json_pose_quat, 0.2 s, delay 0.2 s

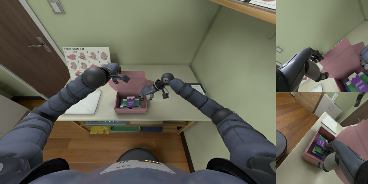R 493 -61 888, 0 1 -100, 5 100 1, 30, tips 15 24 125, 21 69 125, 4 69 125, -12 70 122, -27 72 109. L 520 115 1082, 34 -4 -94, -93 10 -34, 48, tips 15 -15 125, 21 -78 125, 4 -78 125, -13 -79 122, -27 -81 109. Base. Head 0 52. Camera 124 1 1448, 62 0 -79, 0 -100 0
{"right": {"position": [0.493, -0.061, 0.888], "rotation": [0.002, -0.024, -1.000, -0.003], "gripper": 0.030, "thumb": [0.015, 0.024, 0.125], "index": [0.021, 0.069, 0.125], "middle": [0.004, 0.069, 0.125], "ring": [-0.012, 0.070, 0.122], "little": [-0.027, 0.072, 0.109]}, "left": {"position": [0.520, 0.115, 1.082], "rotation": [0.115, -0.658, 0.733, -0.130], "gripper": 0.048, "thumb": [0.015, -0.015, 0.125], "index": [0.021, -0.078, 0.125], "middle": [0.004, -0.078, 0.125], "ring": [-0.013, -0.079, 0.122], "little": [-0.027, -0.081, 0.109]}, "base": [0.000, 0.000, 0.000], "head": [-0.001, 0.907]}

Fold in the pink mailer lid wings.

{"right": {"position": [0.493, -0.060, 0.855], "rotation": [0.002, -0.015, -1.000, -0.003], "index": [0.021, 0.069, 0.126], "middle": [0.004, 0.069, 0.126]}, "left": {"position": [0.581, 0.077, 1.079], "rotation": [0.120, -0.682, 0.711, -0.126], "little": [-0.028, -0.081, 0.109]}, "head": [-0.003, 0.907]}
